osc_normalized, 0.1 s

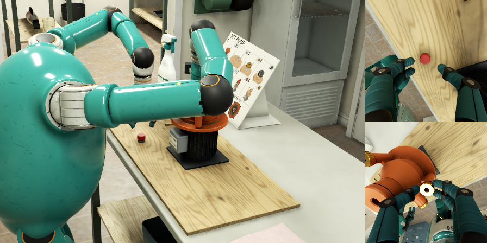R 421 -112 234, 9 16 -98, -54 -82 -18, 25, tips 0 -21 146, 12 21 147, -12 20 147. L 324 115 85, 0 1 -100, 90 -43 -1, 46, tips 0 32 145, 12 -31 147, -12 -31 147. Base. Camera -228 -1359 813, 39 82 -42, 91 -42 4

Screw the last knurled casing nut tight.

[0.000, 0.000, 0.000, -0.001, 0.001, -0.021, 0.87, 0.000, -0.021, 0.000, 0.000, 0.023, 0.000, 0.000, 0.012, 0.001, 0.000, 0.000, 0.000, 0.000, 0.000, 0.000, 0.26, 0.000, 0.000, 0.000, 0.000, 0.000, 0.000, 0.000, 0.000, 0.000, 0.000, 0.000, 0.000]
